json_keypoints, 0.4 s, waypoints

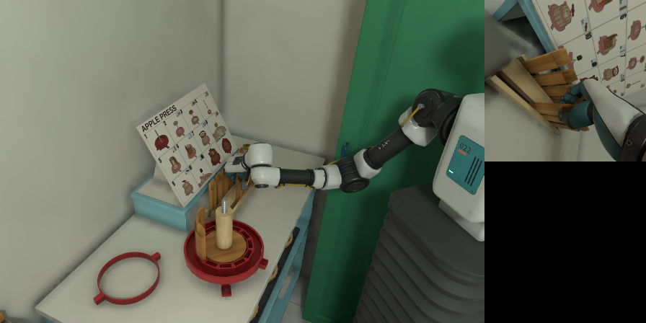R 444 -542 958, -32 -38 -87, 76 -65 0, 7, tips 15 36 124, 23 58 125, 6 57 125, -10 40 63, -21 39 57. Base. Camera 756 479 1727, -25 -80 -55, -96 28 3
{"arm": {"points": [482.5, -496.2, 1062.0, 433.4, -533.2, 958.0, 453.7, -550.4, 958.0], "thumb": [15.2, 35.8, 124.2], "index": [23.5, 57.8, 125.4], "middle": [6.3, 56.9, 125.4], "ring": [-9.5, 40.0, 63.1], "little": [-20.9, 39.0, 57.0]}, "base": [0.0, 0.0, 0.000]}

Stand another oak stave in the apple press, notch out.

{"arm": {"points": [483.5, -496.4, 1066.7, 436.2, -535.1, 962.9, 451.4, -548.1, 962.8], "thumb": [17.7, 58.7, 114.7], "index": [21.8, 48.7, 121.7], "middle": [5.5, 45.7, 119.7], "ring": [-9.6, 40.0, 62.6], "little": [-18.9, 36.5, 57.5]}, "base": [0.4, -0.3, 0.000]}
